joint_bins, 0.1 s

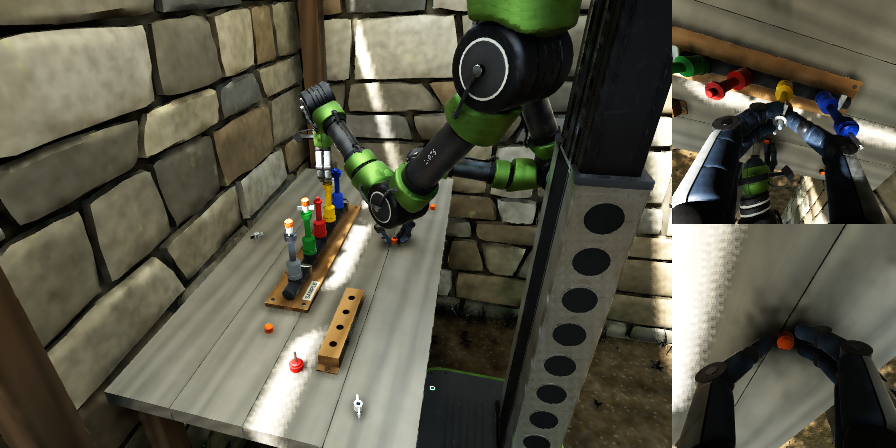R joints -4 -35 133 22 -64 146, 299 -170 818, -1 0 -100, -82 -57 1, 25, tips 0 -21 144, 12 20 146, -12 21 146. L joints -40 31 92 23 -93 147, 500 -183 992, -1 4 -100, 17 -98 -4, 4, tips 0 10 145, 12 -9 146, -12 -15 146. Torso joints 621. Base. Camera 133 889 1476, 27 -83 -50, -96 -28 -5

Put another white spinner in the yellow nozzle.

128 128 128 128 128 128 60 128 126 128 128 130 128 128 130 128 128 128 128 128 128 128 0 128 128 128 128 128 128 128 128 128 128 128 128 128
